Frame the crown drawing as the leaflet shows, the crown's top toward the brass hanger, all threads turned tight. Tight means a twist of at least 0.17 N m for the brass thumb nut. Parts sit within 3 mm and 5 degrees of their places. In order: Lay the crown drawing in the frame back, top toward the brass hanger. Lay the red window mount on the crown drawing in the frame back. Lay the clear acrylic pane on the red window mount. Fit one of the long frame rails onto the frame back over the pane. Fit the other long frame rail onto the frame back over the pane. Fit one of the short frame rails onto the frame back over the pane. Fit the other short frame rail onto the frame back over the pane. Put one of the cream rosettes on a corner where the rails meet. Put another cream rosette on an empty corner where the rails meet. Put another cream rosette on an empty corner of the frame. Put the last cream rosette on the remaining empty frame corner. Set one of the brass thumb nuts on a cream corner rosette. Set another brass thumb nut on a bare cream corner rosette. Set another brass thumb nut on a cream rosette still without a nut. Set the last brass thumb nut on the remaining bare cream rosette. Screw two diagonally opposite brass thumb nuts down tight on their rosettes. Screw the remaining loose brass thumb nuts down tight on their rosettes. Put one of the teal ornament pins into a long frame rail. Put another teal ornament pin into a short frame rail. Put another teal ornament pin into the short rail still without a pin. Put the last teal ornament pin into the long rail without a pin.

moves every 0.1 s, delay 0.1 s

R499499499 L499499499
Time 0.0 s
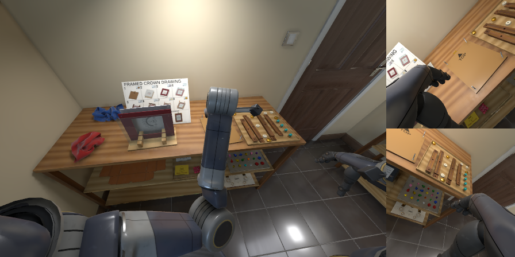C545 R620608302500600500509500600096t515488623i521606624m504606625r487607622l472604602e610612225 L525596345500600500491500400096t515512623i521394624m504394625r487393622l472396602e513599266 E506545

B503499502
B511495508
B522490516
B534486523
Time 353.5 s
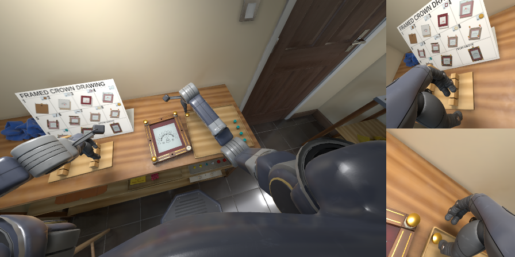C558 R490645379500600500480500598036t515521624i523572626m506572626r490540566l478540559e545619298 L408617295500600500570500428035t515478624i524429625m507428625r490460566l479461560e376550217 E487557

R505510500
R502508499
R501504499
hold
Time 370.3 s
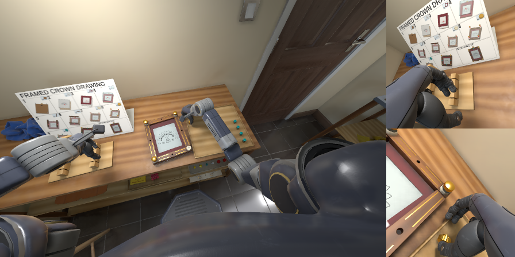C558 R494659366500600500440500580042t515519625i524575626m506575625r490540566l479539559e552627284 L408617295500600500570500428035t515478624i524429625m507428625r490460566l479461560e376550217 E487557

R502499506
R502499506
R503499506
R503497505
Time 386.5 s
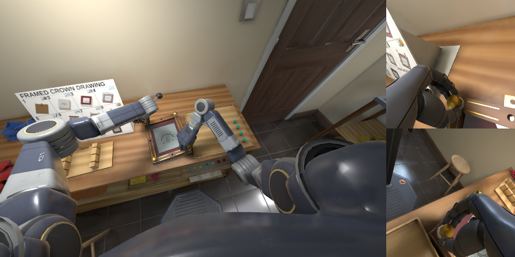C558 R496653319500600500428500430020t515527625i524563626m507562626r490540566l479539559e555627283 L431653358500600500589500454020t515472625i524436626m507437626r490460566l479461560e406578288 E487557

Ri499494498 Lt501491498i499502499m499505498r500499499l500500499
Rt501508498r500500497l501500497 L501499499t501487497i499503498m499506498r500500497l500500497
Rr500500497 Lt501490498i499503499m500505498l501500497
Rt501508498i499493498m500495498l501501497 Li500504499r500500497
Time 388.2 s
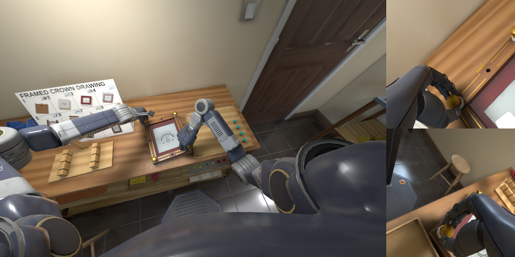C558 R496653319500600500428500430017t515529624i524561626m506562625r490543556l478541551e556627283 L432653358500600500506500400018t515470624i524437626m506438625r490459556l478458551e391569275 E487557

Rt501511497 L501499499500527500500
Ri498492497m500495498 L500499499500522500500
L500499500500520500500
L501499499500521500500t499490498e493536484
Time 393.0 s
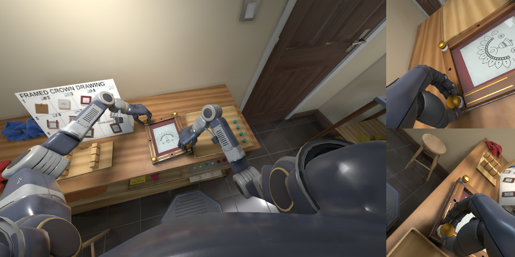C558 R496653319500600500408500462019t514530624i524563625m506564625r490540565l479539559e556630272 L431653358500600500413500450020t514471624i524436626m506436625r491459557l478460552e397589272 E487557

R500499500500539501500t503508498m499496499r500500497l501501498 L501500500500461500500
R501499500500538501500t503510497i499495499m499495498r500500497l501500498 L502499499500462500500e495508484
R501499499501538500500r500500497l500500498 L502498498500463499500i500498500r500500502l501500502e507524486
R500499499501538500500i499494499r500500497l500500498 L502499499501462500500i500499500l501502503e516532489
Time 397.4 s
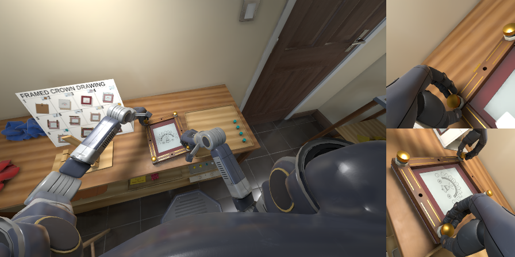C558 R496653319500600500423500564018t515530624i524563625m506563625r490540560l479540554e554631243 L431653358501600500503500400026t515474625i524432626m507433626r490458558l478459554e401606260 E487557

R501499500500547500500 L500500499500453500500t500498500i500504500m500502500r500501507l501501505
R500499500500546500500 L500500499499453501500t500494500i500507500m500506500r500500505
R500499500500546500500r499501499l500501499 L501500499499453501500e528495534
R501499501501533500500t501506499i499497499m500498499r500501499 L501500499499467501500t501500500i500507500m500506500
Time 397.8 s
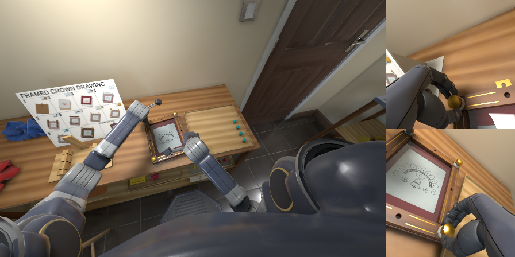C558 R496653319500600499489501599018t514530624i524562625m506564625r491541557l479540552e555631244 L431653358501600501572500430021t514472625i524437626m507436626r490460566l479461559e412610268 E487557

R501499501500498500500t501501500i500499500m500499500r500500501l500500501 L500500499499502501500t501497499i500503499m499502499
R501499499499469499500t501500500i500502500m500501500r500499501l500499501 L500500498499531500500t502492498i499504499m499504498r500500499l500500499
R502499499501457499500t501499499i500504500m500504500 L501500497500544500500t502485496i499504498m499504497r500500497l500500497e475503472
R502500499501454500500 L501500498500546500500m500505498l501500497
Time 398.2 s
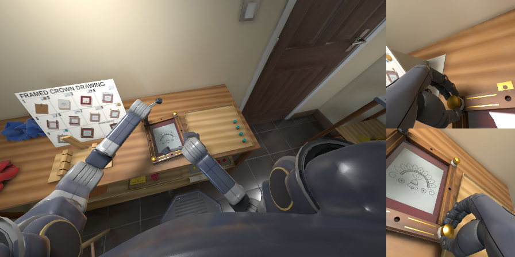C558 R496653319500600499485501599020t515528624i524562625m506563625r490541558l478541553e555631245 L431653358501600500570500428019t515472625i524439626m506438626r490460566l479461559e413610268 E487557

R502500500501454500500i500502500m500502500 L500500499500546500500t500488497i499507498r500500497
R502500501501455500500i500502500 L500500499500546500500t499490497i498508497m500506498r500500497l501499498e475487486
R501500500500455500500i500502500r500500502l500500502 L501500499500545500500l500500498
R500500499500456500500t500500501 L500500499500544500500r500500497l500500498
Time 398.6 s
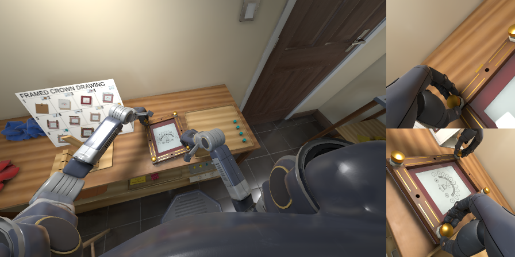C558 R496653319500600500426500568024t515527623i524566625m506567625r490540558l478540553e553631242 L431653358500600500508500400017t516470624i524438626m506437626r490460562l479460556e403608260 E487557

R501500499500457500500 L500500499500543500500i499507498r500500497l500500498
R501500498500458500500r500500502l501500501 L499499499500542500500
R501499498500458500500l501500502 L499499499500542500500r500499498l500499498
R500499499500457500500t500501500m501500500r500499505l501499505 L500499499500543500500
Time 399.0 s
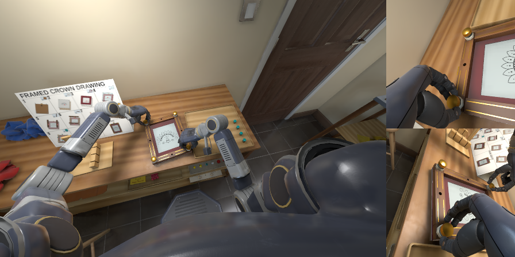C558 R496653319500600501400500502025t515527624i524567625m506567625r490540561l478540555e555632258 L431653358499600500441500419017t515470624i524438626m506438625r490460559l479460553e397600262 E487557

R500500499500456500500t500505500i500496500m501496500r500500505 L500500499500544500500
R500500499499455500500 L500500499499546499500t499489497r499499499l500499499
R500499499499466500500t500505500i500496500m500496500 L500499499499536499500t499493499i499505499m500504499r500499499
R500499500500501500500t500499500i500495500m500501500 L500499499500501500500t500499500i500501500m500501500r500501500l500501500e500496503
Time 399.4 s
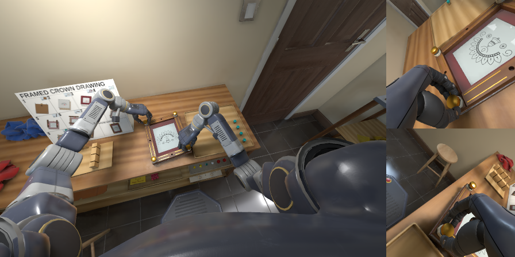C558 R496653319500600500420500441020t515529625i524565625m507564625r490540566l479539560e557628278 L431653358500600500404500471017t515470624i524438626m506438625r490459557l478459552e403594276 E487557

R501500498500532500500t500504499i500498500m500499500 L500499498500469500500t500501500i500499500m500499500r500501501l500501501e481512471
R500499497501545500500t500508498i499496499m500496499r500500498l500500498 L500499497500455500500t500502500i500497500m500497500
R500500499501547500500t501510497m500495498r500500497 L500500498500453500500t500503500i500497500m500497500
R500500500500546500500t502511497m500495498l501500497 L501500500500454499500e501527471
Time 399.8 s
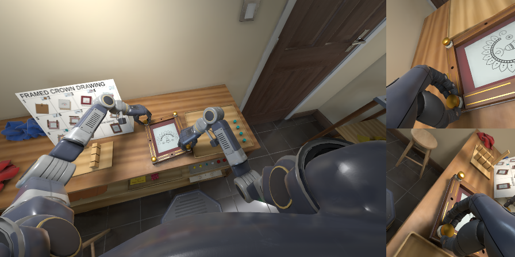C558 R496653319500600500402500481019t514529625i524563625m507564626r490540565l479539559e557631270 L431653358499600500425499434022t515472624i524435626m506434626r490460558l478460552e399597269 E487557

R500499500500545500500t502512497i499497499m499495498r500500497 L501499500500455499500t500501499e512531477
R500499500500544500500t502512497i499496499r500500497l501501497 L501498500500456500500i499499500m500499500
R500499500501544500500 L501498500500456500500t501500500i499498499m500499499r500500502l501501502
R500499500501545500500m500495498r500500497l500500498 L501500499500454500500t500500501i500499499r500499504l501502503
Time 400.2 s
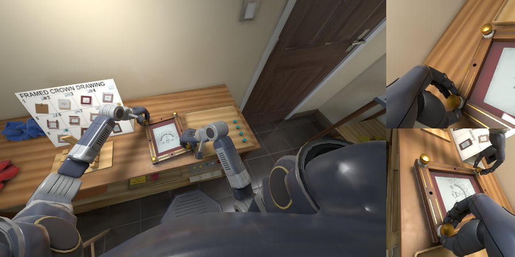C558 R496653319500600499411501546018t515530624i524563625m506563625r490540561l479540556e554632250 L431653358501600500482500402025t515473624i524434626m506433626r490460558l478460553e401607259 E487557

R500499500501546501500l500500498e496495474 L500500500500453501500r500499505l501501505
R500499500501547501500r500501497l500500498 L500500500500453501500r500500504
R500499500500546500500 L501500500499453501500t500496500i500503500m500504500r500501505l500500504
R500500500500545500500i499496498l500501498 L501500499499455500500t500494499i500504500r500501503e524496530
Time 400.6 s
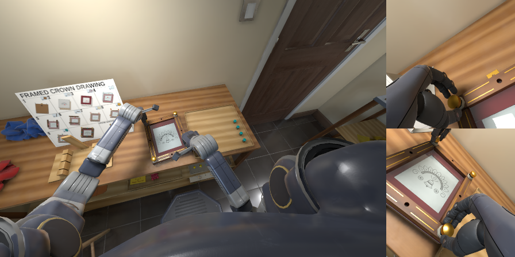C558 R496653319500600500461500592018t515530624i524563625m506563625r491540558l479540553e553630239 L431653358501600501549500413025t515473625i524433625m506433625r490459563l479461557e411613262 E487557

R500500500500544500500 L501500499499456501500i500504500m500504500
R501499501500535500500r499501499 L500500499499464501500t500499500i500504500m500505500
R502499501500519499500 L501499499499482501500t501500500i499500500
R502499500500506499500l500501499 L500499499499495500500t502496499i499501500m500501499
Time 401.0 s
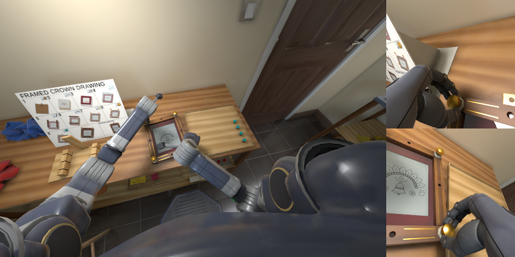C558 R496653319499600500515500599018t514530625i523563625m506563625r490541557l479541552e556632255 L431653358500600501588500452019t514472625i524437625m506437626r490460566l479461559e420611273 E487557

Rr500501499 Lt502490497i499502499m500502498r500499498l500499498
R501499500 L501499498500500500500r500500497l501500497
Li500504499m500503499l501499497
Lt501492498m500504499r500500497l501499497
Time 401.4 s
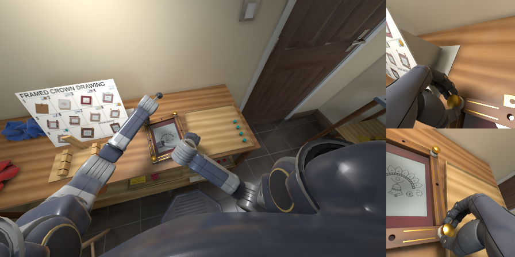C558 R496653319500600500517500598018t515530625i523563625m506563625r490542556l478542551e556632259 L431653358500600500589500454018t515470624i524436625m506436625r490460564l479461557e421611274 E487557

R501499500500491500500t501507498i500498499m500497499 L500499499500508500500r500500497
R500499499500474500500t500501500i500499500m500499500 L499500499500526500500t501492498m500505498l500500498e483504483
R500499499500461500500t500499500i500502500m500502500e491496447 L500499499500540500500t501491498r500500497l500500498
R501499499501455499500t499498500i500503500m500503500 L500499499500545500500t500490498i499504499l500500498
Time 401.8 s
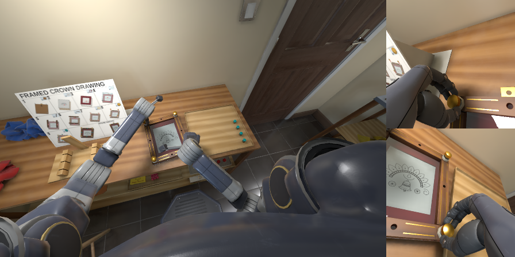C558 R496653319499600499500501600018t515530625i524563624m506563625r490542556l478542551e555632249 L431653358500600500579500439018t515470624i524437625m506437625r490460561l479460555e418612270 E487557

R501500499501454499500t499498500i500503500m500503500 L500500500500546500500t500489497i499505498r500499497l500499498
R501500500501454500500 L501500499501546500500l500499498e476495479
R501500500501453500500t500499500i500499500 L501499499501547499500t499489497
R501500500500453500500t500498500i500499501r500498503l500499501 L501500499500547499500r499499498
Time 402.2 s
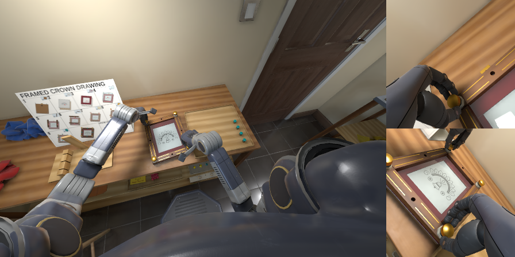C558 R496653319500600500431500572024t515527625i524566625m506566625r490542556l478542551e553630240 L431653358500600500515500401017t516469624i524437625m506437625r491459558l479459552e408612260 E487557

R500499499500455500500 L501500499500545500500
R501499499500456500500t500499500 L501499499500543500500
R501500499500456500500i500501500r500499503l501499505 L500499499500544500500
R501500498499455500500r500501504l501499505 L500500499500545500500m500505498r500498499l500499499
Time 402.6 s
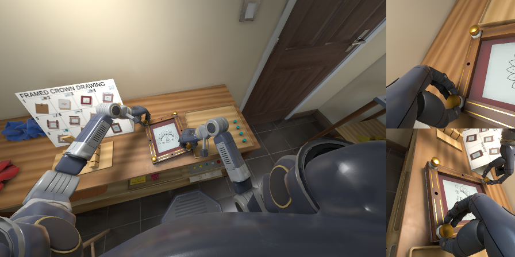C558 R496653319500600501401500513025t515526625i524565626m506567625r490540559l478541552e554632255 L431653358500600500450499413017t515469624i524437625m506437625r490458556l478459551e400605260 E487557

R501500498499453500500t500507500i500494500m500495500r500500507l501498507 L501499499500546499500
R501500499500453500500i500495500e509488554 L501499499500547499500
R500500499500455500500i500494500m500495500 L501499499500546500500t500491498
R501499499500482500500t500503499i500497499m500499500 L501499499501519500500t500496499i500502499m500502499
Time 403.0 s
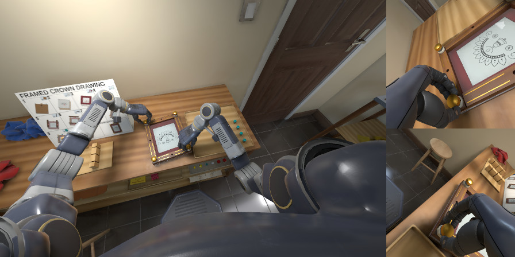C558 R496653319500600500411500454020t515528625i524563626m506564626r490540565l479539559e558629276 L431653358500600500410500457017t515469624i524437625m506437625r490457555l478458551e403597274 E487557

R501499499500519500500t500507498i499495499m500498499r500500499l500501499 L501499498500482500500t500501500i500499500m500499500r500501500e490509483
R500499498500542500500t501511497i499493498m500496498r500500497l500500498 L500499497500459501500t500501499i500497500m500497500
R500499498500549501500t501510497l501500497 L501500497500452500500t500502499i500497500m500497500
R500500499500550501500t502511497r500500497l501500497 L501500499501450500500t500501500e504533464
